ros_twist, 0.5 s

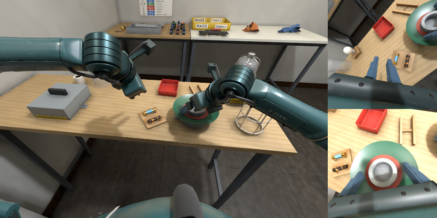R 517 -58 63, 49 29 -82, 52 -85 1, 104. L 492 140 156, 68 -6 -73, -64 -53 -56, 22. Base. Head 7 42. Camera 112 11 406, 74 10 -67, 13 -99 0

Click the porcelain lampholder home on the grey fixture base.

right_twist: {linear: {x: -0.025, y: -0.009, z: 0.093}, angular: {x: -0.02, y: 0.01, z: 0.00}}
right_gripper: {position: 0.110}
left_twist: {linear: {x: 0.000, y: 0.000, z: 0.000}, angular: {x: 0.00, y: 0.00, z: 0.00}}
left_gripper: {position: 0.022}
cmd_vel: {linear: {x: 0.000, y: 0.000}, angular: {z: 0.000}}
head: {pan: 0.00, tilt: 0.00}
